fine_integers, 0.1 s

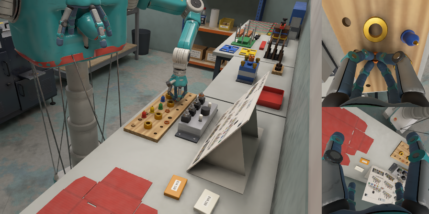R 416 -199 1242, 0 0 -100, 0 100 0, 126, tips 0 -73 123, 72 0 123, 0 72 123, -72 0 123. L 324 331 837, 0 -1 -100, -61 -79 1, 10, tips 0 11 122, 12 0 122, 0 -13 121, -13 0 122. Base. Camera 1009 -571 1434, -57 65 -50, 73 68 6
41622,-19884,124173,1,-31396,-1,12610,0,-7255,12322,7237,0,12328,0,7236,12328,-7237,0,12328,32422,33124,83653,29673,-10060,-16,1001,0,1088,12163,1220,0,12188,0,-1254,12140,-1331,0,12162,0,0,0

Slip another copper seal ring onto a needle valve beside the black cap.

41597,-19904,124178,1,-31403,-7,12610,0,-7253,12323,7235,0,12329,0,7235,12329,-7235,0,12329,33402,32969,86026,29828,-9824,46,43,0,188,11663,-279,0,11288,0,146,11340,169,0,11362,-14,0,0
